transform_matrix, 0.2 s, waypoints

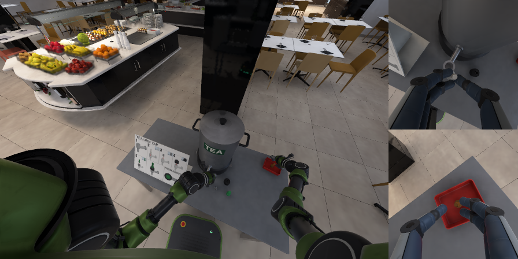R 639 -487 88, 41 -15 -90, -63 -76 -16, 23, tips 0 -20 145, 12 20 147, -12 19 146. L 387 -4 215, 44 -5 -90, 25 -95 18, 0, tips 0 10 145, 12 -9 147, -12 -4 145. Base. Camera 107 15 991, 61 14 -78, 22 -98 0
right matrix: 0.656 -0.632 0.413 0.639 -0.636 -0.757 -0.150 -0.487 0.407 -0.164 -0.898 0.088; gripper: 0.023; thumb: 0.000 -0.020 0.145; index: 0.012 0.020 0.147; middle: -0.012 0.019 0.146
left matrix: 0.863 0.250 0.439 0.387 0.303 -0.952 -0.053 -0.004 0.404 0.178 -0.897 0.215; gripper: 0.000; thumb: 0.000 0.010 0.145; index: 0.012 -0.009 0.147; middle: -0.012 -0.004 0.145
base: 0.000 0.000 0.000

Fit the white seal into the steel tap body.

right matrix: 0.656 -0.632 0.413 0.640 -0.636 -0.757 -0.150 -0.486 0.407 -0.164 -0.899 0.088
left matrix: 0.863 0.255 0.436 0.399 0.308 -0.950 -0.055 0.000 0.400 0.182 -0.898 0.214; thumb: 0.000 0.006 0.143; index: 0.012 -0.001 0.144; middle: -0.012 -0.003 0.145
